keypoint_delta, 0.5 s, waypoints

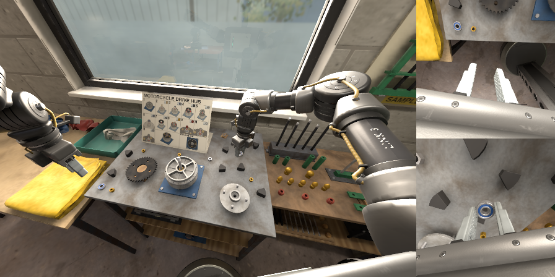R 163 535 474, 0 100 1, 77 0 63, 31. L -405 364 250, 0 100 0, 93 0 -38, 33. Base. Head -7 43. Camera 614, 0 68 74, 100 0 0

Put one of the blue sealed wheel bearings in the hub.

R337416444526500516476500482 L500500500 B500500500
